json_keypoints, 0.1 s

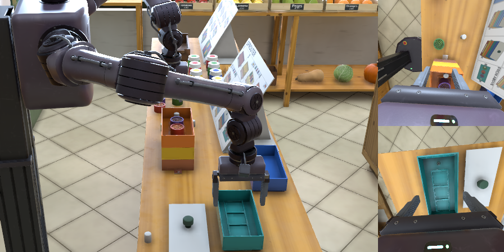R 485 -379 83, 0 0 -100, -99 15 0, 110. L 392 133 154, 0 0 -100, 99 -15 0, 55. Base. Camera 137 -1403 840, 18 87 -45, 98 -20 2
{"right": {"points": [484.4, -379.1, 203.1, 549.2, -388.6, 83.4, 420.8, -369.1, 82.9]}, "left": {"points": [391.3, 133.6, 274.1, 428.8, 127.9, 154.2, 354.3, 139.1, 154.1]}, "base": [0.0, 0.0, 0.000]}

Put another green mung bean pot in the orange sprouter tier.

{"right": {"points": [484.8, -379.0, 202.9, 549.4, -388.8, 83.1, 421.1, -369.3, 82.6]}, "left": {"points": [387.8, 174.4, 244.6, 428.0, 168.3, 124.7, 348.5, 180.3, 124.4]}, "base": [0.1, 0.1, 0.000]}
